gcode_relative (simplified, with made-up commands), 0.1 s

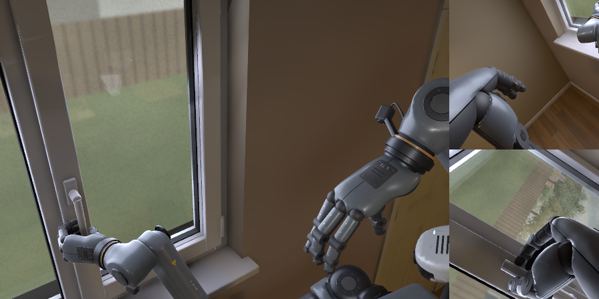R 650 -543 1626, -14 -98 -15, 99 -14 1, 18, tips 18 23 124, 24 56 125, 6 57 123, -13 57 121. L 300 -53 1871, 0 0 -100, -100 0 0, 96, tips 17 13 122, 29 -106 124, 6 -107 125, -18 -107 121. Camera 662 292 2280, -37 -79 -49, -91 42 0

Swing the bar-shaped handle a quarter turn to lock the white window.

T1 G91 G1 X-1.5 Y7.5 Z1.5 A0.0 B0.0 C0.0 S32.8
T1 M100 (thumb) -0.5 -2.3 0.0
T1 M100 (index) 0.1 9.7 0.3
T1 M100 (middle) 0.0 8.7 0.3
T1 M100 (ring) -0.1 8.7 0.3
T2 G91 G1 X-0.3 Y-0.6 Z0.0
